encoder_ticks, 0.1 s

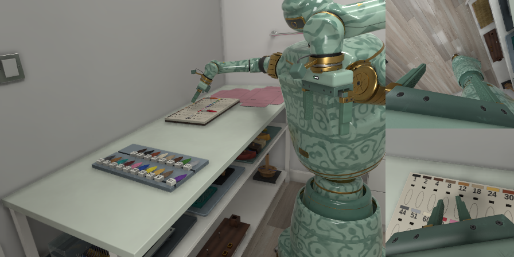R joints 122 114 -105 91 -113 64 -19, 393 -717 83, 55 -21 -81, -35 -94 0, 29. L joints 29 129 6 132 164 -98 66, 336 333 251, -4 0 -100, 1 -100 0, 110. Torso joints 192. Base. Camera 769 889 490, -20 -92 -33, -96 25 -10
3431,3340,857,3083,762,2772,1837,29,2378,3518,2121,3549,3912,933,2795,110,192,0,0,2048

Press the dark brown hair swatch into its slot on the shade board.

3429,3301,840,3144,773,2760,1859,29,2383,3520,2120,3548,3917,929,2795,110,190,0,0,2048
